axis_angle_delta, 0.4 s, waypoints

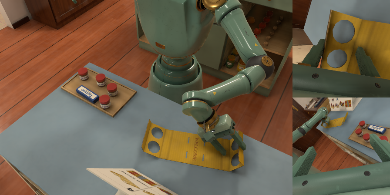R 371 -225 1094, 41 85 -34, 78 -52 -36, 110. L 492 555 821, -11 71 -69, 33 -63 -70, 63. Base. Camera 994 638 1568, -50 -45 -74, -64 77 -4

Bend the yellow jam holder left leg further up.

right position: 0.2 0.1 0.0; rotation: -0.78 0.62 -0.08 0.1
left position: -0.6 0.9 -1.8; rotation: -0.90 -0.43 -0.01 18.7; gripper: 7.8
